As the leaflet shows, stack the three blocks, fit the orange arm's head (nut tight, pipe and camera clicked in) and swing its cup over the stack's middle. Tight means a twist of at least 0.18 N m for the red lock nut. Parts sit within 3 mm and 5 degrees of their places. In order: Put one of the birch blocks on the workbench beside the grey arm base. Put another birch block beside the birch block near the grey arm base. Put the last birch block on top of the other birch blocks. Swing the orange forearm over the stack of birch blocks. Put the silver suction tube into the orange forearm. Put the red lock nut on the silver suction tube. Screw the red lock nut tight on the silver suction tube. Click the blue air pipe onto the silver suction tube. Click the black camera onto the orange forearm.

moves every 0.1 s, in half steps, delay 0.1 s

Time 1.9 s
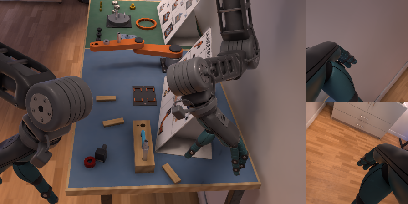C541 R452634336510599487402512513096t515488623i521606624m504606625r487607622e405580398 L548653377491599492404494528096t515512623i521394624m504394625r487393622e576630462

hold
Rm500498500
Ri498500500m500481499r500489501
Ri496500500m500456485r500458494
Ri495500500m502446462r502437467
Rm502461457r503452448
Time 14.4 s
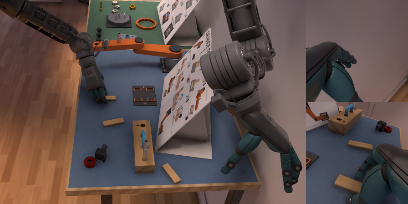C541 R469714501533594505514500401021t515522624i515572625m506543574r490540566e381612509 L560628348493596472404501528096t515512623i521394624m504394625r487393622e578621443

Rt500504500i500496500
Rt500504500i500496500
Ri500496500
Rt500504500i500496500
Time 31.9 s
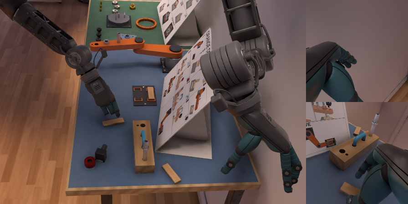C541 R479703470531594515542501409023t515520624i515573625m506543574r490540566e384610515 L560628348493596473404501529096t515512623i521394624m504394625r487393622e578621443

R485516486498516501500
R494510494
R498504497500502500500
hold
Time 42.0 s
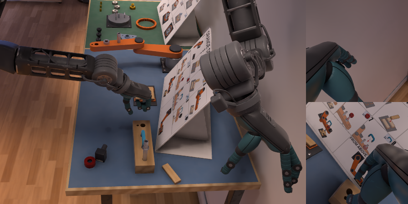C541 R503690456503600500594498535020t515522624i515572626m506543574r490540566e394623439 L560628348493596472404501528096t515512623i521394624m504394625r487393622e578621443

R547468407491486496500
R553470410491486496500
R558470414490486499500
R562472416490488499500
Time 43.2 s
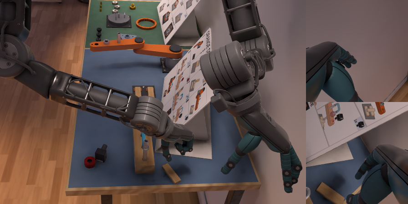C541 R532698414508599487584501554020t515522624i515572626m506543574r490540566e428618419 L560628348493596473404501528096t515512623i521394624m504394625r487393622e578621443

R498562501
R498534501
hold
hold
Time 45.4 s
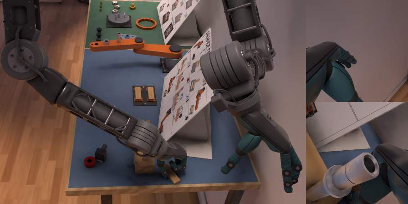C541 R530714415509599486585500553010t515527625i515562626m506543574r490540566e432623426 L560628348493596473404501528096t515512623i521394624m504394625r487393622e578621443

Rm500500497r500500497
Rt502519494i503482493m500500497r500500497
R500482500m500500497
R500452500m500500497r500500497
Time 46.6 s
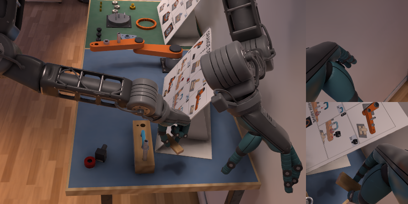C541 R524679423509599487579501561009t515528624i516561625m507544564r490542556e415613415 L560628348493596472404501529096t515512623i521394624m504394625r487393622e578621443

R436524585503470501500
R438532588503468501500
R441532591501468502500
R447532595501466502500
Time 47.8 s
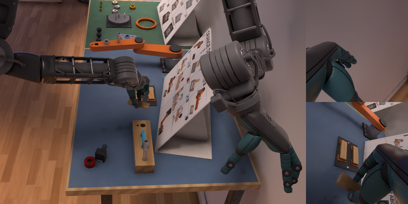C541 R501697481514599496523500597009t515528624i516561625m507544563r490543556e416623427 L560628348493596473404501528096t515512623i521394624m504394625r487393622e578621443

R513534604500468500500e560536550
R519532603502468499500e558540566
R519528591501472497500e549534566
R514522571499478498500e534526561
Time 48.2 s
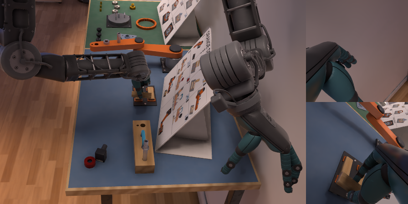C541 R505704502516599500500500600009t515528624i516561625m507544563r490543556e428630439 L561628348493596473404501528096t515512623i521394624m504394625r487393622e578621443

R508514544499484498500e519518547
R503506521
hold
hold
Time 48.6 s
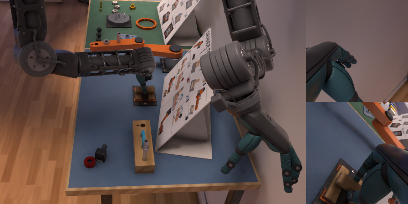C541 R506707511516599501491500600009t515528624i516561625m507544563r490543556e430633445 L560628348493596473404501528096t515512623i521394624m504394625r487393622e578621443

hold
R500506500501502502500
R498512501501504502500
R499516503t503519495m500501499r500501500
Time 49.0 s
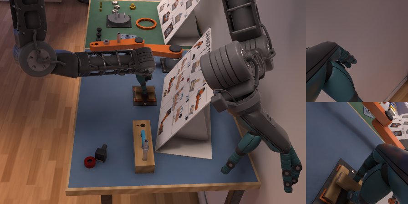C541 R506707510516599502491500600009t515528624i516561625m507544563r490543556e430633445 L560628348493596473404501528096t515512623i521394624m504394625r487393622e578621443

R499516503500502500500
hold
hold
hold
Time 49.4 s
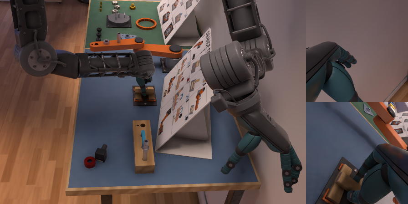C541 R506710511516599501493500600010t516528624i516561626m507545562r490543556e430633446 L560628348493596473404501528096t515512623i521394624m504394625r487393622e578621443

Rt502514496i502486496
Rt500505499i500495499
Rt500499500i500501500
Rt500497500i500503500
Rt500495500i500504500
Rt500484499i500518499m500499505r500498504
R500500500t499485500i499519500m500499506r500497506
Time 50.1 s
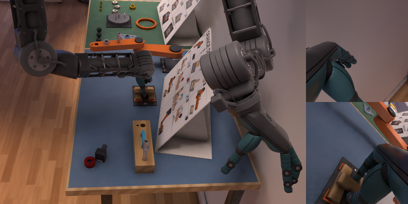C541 R506710511516599501493500600022t516520624i516570626m507545564r490543557e430633446 L560628348493596473404501528096t515512623i521394624m504394625r487393622e578621443

Ri499513500m500500506r500497507
Rm500500506r500499506
Rt500499500m500499505
Rm500499504
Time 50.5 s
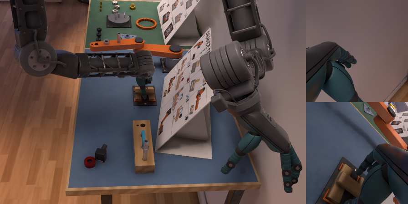C541 R506710511516599501493500600038t515510624i515583626m507544571r490540564e430633446 L560628348493596472404501528096t515512623i521394624m504394625r487393622e578621443

Rr500500501
R500496500500502500500
R494476506501512502500
R488458512502522503500
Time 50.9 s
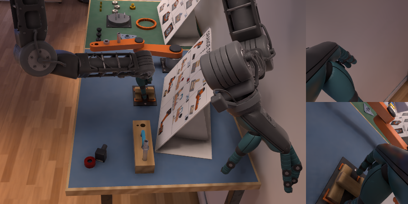C541 R506708511515599501496500600038t515510624i515583626m507544574r490540566e429633446 L561628348493596472404501528096t515512623i521394624m504394625r487393622e578621443

R481458518503532505500t500501500
R479472520501536506500
R478482522501538506500
R478484522501540506500
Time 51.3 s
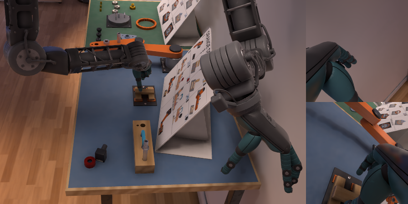C541 R502702515511599499520499598037t515511624i515583626m507544574r490540566e419634450 L560628348493596473404501529096t515512623i521394624m504394625r487393622e578621443

R478484522503540505500
R477486521503540505500
R477486521501538506500
R477486521500538504500
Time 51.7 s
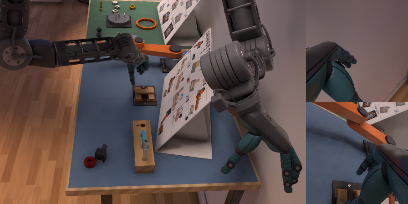C541 R498699518507600498544499590037t515511624i515583626m507544574r490540566e407634458 L560628348493596473404501529096t515512623i521394624m504394625r487393622e578621443

R478484522500540504500
R477486521500540504500
R478486522499540505500
R479486520499538505500
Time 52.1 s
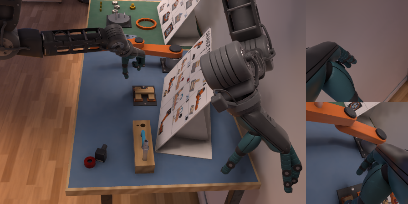C541 R493696523503600497567501575037t515511624i515583626m507544574r490540566e396632471 L560628348493596473404501529096t515512623i521394624m504394625r487393622e578621443

R480484521499538505500
R477486521498540504500
R478486522498540504500
R478486522498540504500
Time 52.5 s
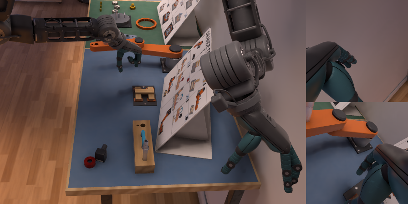C541 R488692528497600496586505550037t515511624i515583626m507544574r490540566e388627484 L560628348493596473404501529096t515512623i521394624m504394625r487393622e578621443

R479486520496538505500
R477486521496538505500
R477486521496540505500
R478486522496540505500e481466553
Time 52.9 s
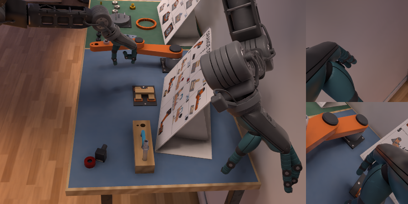C541 R484690531493600495596508528037t515511624i515583626m507544574r490540566e382619497 L560628348493596473404501529096t515512623i521394624m504394625r487393622e578621443

R478486522493540504500
R477486521493538504500
R478484522493538504500
R477486521493538504500
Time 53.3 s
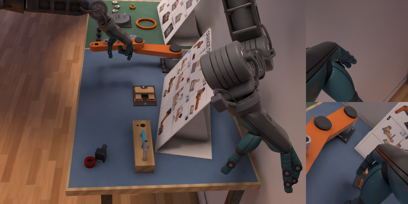C541 R479687536488599494599512500037t515511624i515583626m507544574r490540566e379612507 L560628348493596473404501529096t515512623i521394624m504394625r487393622e578621443

R478486522493540504500
R477486521493540504500
R480486521493538504500
R480486521490538503500e510486529
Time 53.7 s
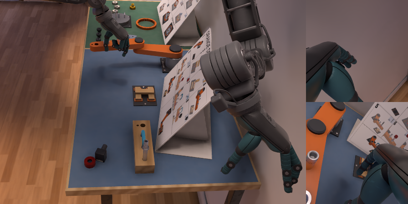C541 R474684540484598493595514472037t515511624i515583626m507544574r490540566e379607515 L560628348493596473404501529096t515512623i521394624m504394625r487393622e578621443

R478486522490538503500
R478486522490540503500
R477486521491540505500
R479486520490538503500
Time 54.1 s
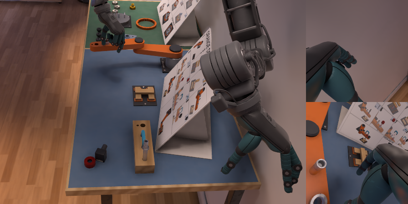C541 R469681545478597492582513444037t515511624i515583626m507544574r490540566e382604521 L560628348493596473404501529096t515512623i521394624m504394625r487393622e578621443

R478486522489536504500
R478488522489538504500
R478488522489538504500
R479488520489538504500e529500522
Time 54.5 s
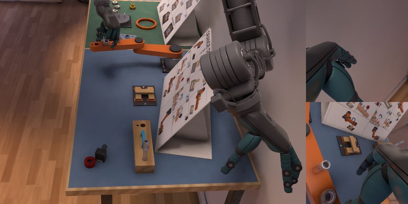C541 R465678549474596491566510425037t515511624i515583626m507544574r490540566e387601527 L560628348493596473404501528096t515512623i521394624m504394625r487393622e578621443

R477490521489538504500e533508515
R479494520489538504500e534506517
R480500521489538504500
R480506521490536503500
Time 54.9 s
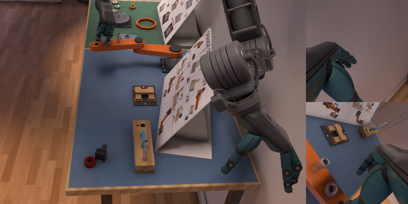C541 R460676554469595490540504409037t515511624i515583626m507544574r490540566e394602531 L560628348493596473404501528096t515512623i521394624m504394625r487393622e578621443

R483520515492528502500
R487528510495518503500
R495522503
hold
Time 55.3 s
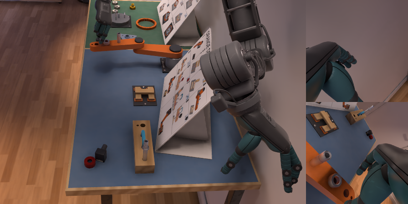C541 R457680556466594491527500404037t515511624i515583626m507544574r490540566e399602534 L560628348493596472404501528096t515512623i521394624m504394625r487393622e578621443

R500502500
hold
R500500500501500497500
R496502500503500486500
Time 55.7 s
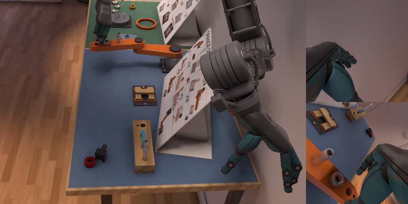C541 R457681556466594491527500404037t515511624i515583626m507544574r490540566e399602534 L561628348493596472404501528096t515512623i521394624m504394625r487393622e578621443

R493504500508500474500
R490506499510500466500
R493506500512500465500
R493508500511500463500
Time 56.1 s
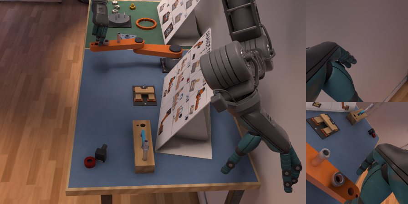C541 R457682556483599496527501404037t515511624i515583626m507544574r490540566e390602529 L560628348493596472404501528096t515512623i521394624m504394625r487393622e578621443

R491510501509500464500
R490514499509500464500
R491520501511500468500
R495530499507500477500
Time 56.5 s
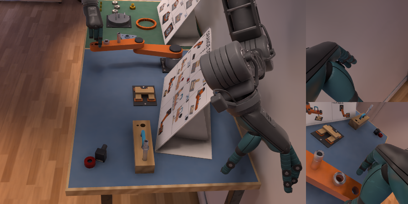C541 R456684556508600503527501404037t515511624i515583626m507544574r490540566e382604522 L560628348493596473404501528096t515512623i521394624m504394625r487393622e578621443

R497534499503500489500
R501526502
R501510502
hold
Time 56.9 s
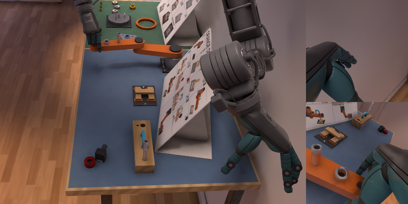C541 R456690557516599505527501404037t515511624i515583626m507544574r490540566e383606520 L561628348493596473404501528096t515512623i521394624m504394625r487393622e578621443

hold
Rt500505500i500496500
hold
Ri500496500
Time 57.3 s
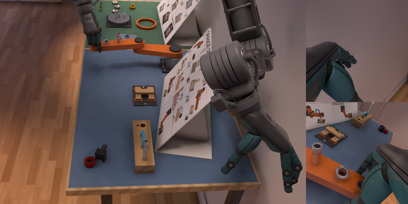C541 R456690556516599505527501404032t515514624i515580626m507544574r490540566e383606520 L560628348493596473404501528096t515512623i521394624m504394625r487393622e578621443

Rt500504500i500494500
Ri500494500
Rt500504500i500493500
Rt500504500i500498499
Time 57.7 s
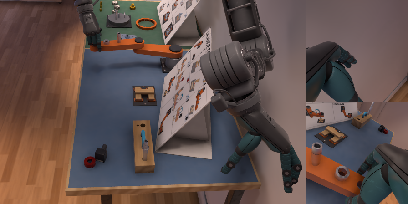C541 R456690556516599505527501404026t515518624i515574626m507544574r490540566e383606520 L560628348493596472404501528096t515512623i521394624m504394625r487393622e578621443

R500500500t500504500
Rt499504500
Rt499501500i500499500
Rt500508499i501490499m500500499r500500499
Rt502518496i503481496m500500497r500500497
Rt502525493i503474493
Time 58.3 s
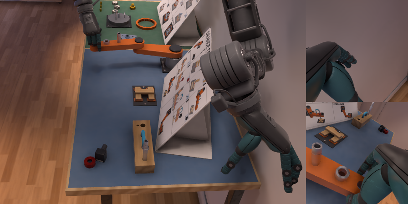C541 R456690556516599505527501404021t515522624i515573625m507544573r490540564e383606520 L560628348493596472404501528096t515512623i521394624m504394625r487393622e578621443

Rm500500497r500500497
Rt502526492i503474492m500500497r500500497
R503500486500492500500m500500497
R510500459500480500500m500500497r500500497
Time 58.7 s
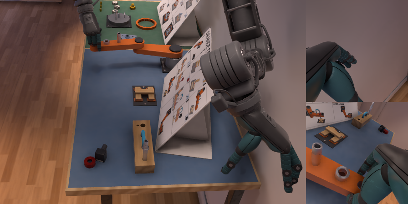C541 R456690556515599506529501404020t515522624i514572625m507544569r490540561e382606520 L560628348493596473404501528096t515512623i521394624m504394625r487393622e578621443

R519500430500468500500
R527500416499462498500i504476493m500500497r500501497
R533500415499460498500
R538498419499460498500m500500497
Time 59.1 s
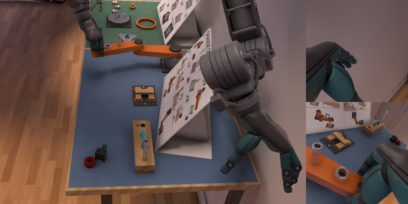C541 R460690542513599510551502414021t515522624i514571625m507544565r490541557e374606509 L560628348493596472404501528096t515512623i521394624m504394625r487393622e578621443

R543498420499460498500m500501498r500501499e477510442
R549498422499460498500
R553498424499460498500
R556498429499458498500r500501499
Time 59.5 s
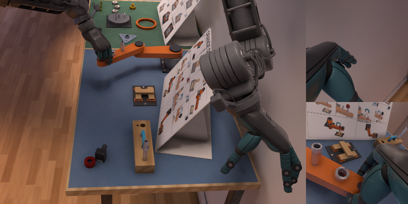C541 R468690527510599513573502431021t515521624i515571625m507545563r490542556e370608499 L560628348493596472404501528096t515512623i521394624m504394625r487393622e578620443

R559498432499458498500
R563498434499460498500
R568498438501460497500
R569496445501458497500e536550436
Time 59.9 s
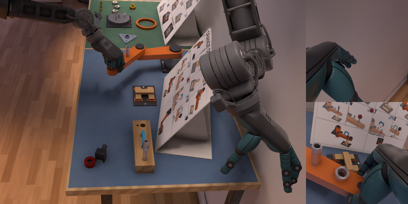C541 R480690515506599516589502455021t515521624i515571625m507545563r490543556e373615490 L560628348493596473404501528096t515512623i521394624m504394625r487393622e578620443

R572496450499458498500e547556427
R576496455499460498500e559556423
R573496463501462497500
R566496470501466497500
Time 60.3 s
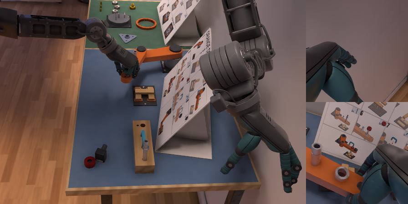C541 R495690506501598518599502484021t515521625i515571625m507545563r490543556e384625475 L560628348493596472404501528096t515512623i521394624m504394625r487393622e578621443

R548496478501474497500
R526496489
hold
hold
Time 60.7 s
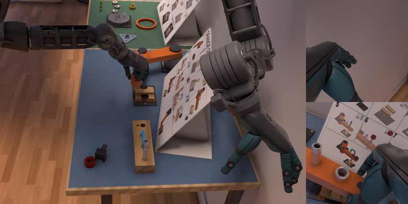C541 R499690504500598518600501492021t516522624i515571625m507545563r490543556e390629469 L560628348493596472404501528096t515512623i521394624m504394625r487393622e578621443

hold
R517496497500492500500
R529496494500486500500
R539496491499482498500
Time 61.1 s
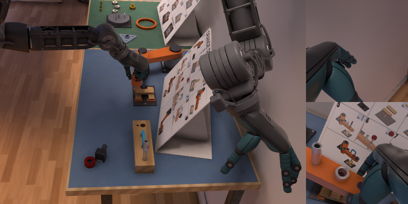C541 R502690503499598518600502499021t516521624i515571625m507545563r490543556e393630466 L560628348493596473404501528096t515512623i521394624m504394625r487393622e578621443

R537496492499482498500
R534496494500482500500
R532496495502484499500
R523496496
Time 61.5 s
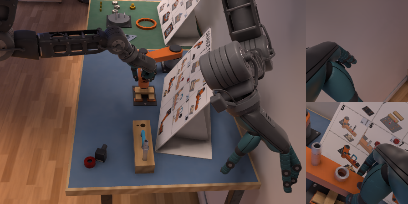C541 R507690502496598518600502509021t516521624i515571625m507545563r490543556e400632460 L560628348493596473404501528096t515512623i521394624m504394625r487393622e578621443

hold
hold
R503496498499500498500
hold
hold
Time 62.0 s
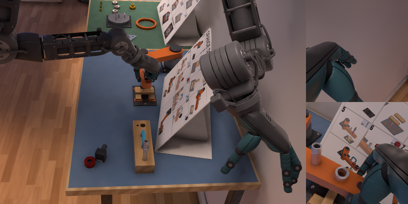C541 R508690502497598518599501511021t516522624i515571625m507545563r490543556e401633459 L560628348493596473404501528096t515512623i521394624m504394625r487393622e578621443

R502500499500500500500
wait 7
R500500500t501526493i504477494
Rt500513498i502489498
Rt500499500i499500500
Rt500497500i499502500
Rt500496500i500504500
Rt500491500i500509500m500499503r500499503
Rt499493500i500507500m500500506r500499505
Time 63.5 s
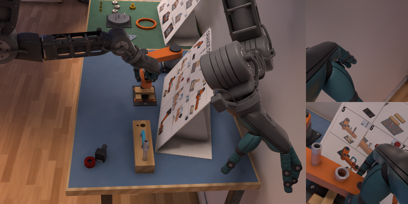C541 R508690502497598518599501511030t516516625i515577626m507544564r490543556e401633459 L560628348493596472404501528096t515512623i521394624m504394625r487393622e578621443

R500500500t499496500m500500506r500499505
Rm499500506r500499506
R502480499t500501500m499499505r500499505
R502452499r500499504
